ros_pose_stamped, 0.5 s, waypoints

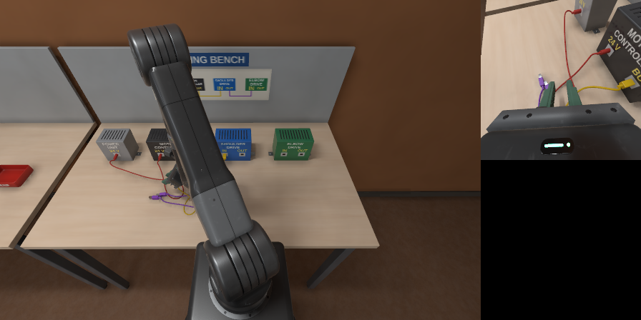R 440 289 78, 19 71 -68, 97 -24 3, 22. Base. Head 0 48. Camera -90 1 777, 67 0 -74, 0 -100 0
pose: {position: {x: 0.4403, y: 0.2891, z: 0.0779}, orientation: {x: -0.719, y: -0.569, z: -0.322, w: 0.237}}
gripper: {position: 0.0224}
base: {forward: 0.0000, left: 0.0000, turn_left: 0.000}
head: {pan: 0.000, tilt: 0.837}

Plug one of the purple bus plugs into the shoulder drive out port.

pose: {position: {x: 0.4158, y: 0.2957, z: 0.0626}, orientation: {x: -0.606, y: -0.692, z: -0.261, w: 0.292}}
base: {forward: 0.0003, left: 0.0000, turn_left: 0.000}
